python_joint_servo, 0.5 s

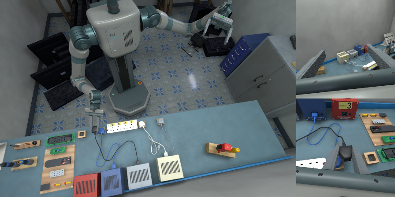R joints -9 24 -4 135 -14 -86 -134, 500 -422 112, 66 -44 -61, -55 -83 0, 36. L joints 0 55 56 111 -55 80 -24, 437 488 549, 64 -77 -7, -76 -64 11, 128. Torso joints 823. Base. Camera 860 -199 1150, -36 21 -91, 45 89 3
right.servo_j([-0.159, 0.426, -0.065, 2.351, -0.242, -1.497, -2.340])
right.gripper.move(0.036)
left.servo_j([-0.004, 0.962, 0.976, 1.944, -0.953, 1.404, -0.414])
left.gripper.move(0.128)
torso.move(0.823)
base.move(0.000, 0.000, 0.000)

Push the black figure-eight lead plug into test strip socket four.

right.servo_j([-0.025, 0.245, -0.295, 2.283, -0.478, -1.588, -2.343])
right.gripper.move(0.000)
left.servo_j([-0.005, 0.962, 0.977, 1.946, -0.952, 1.403, -0.412])
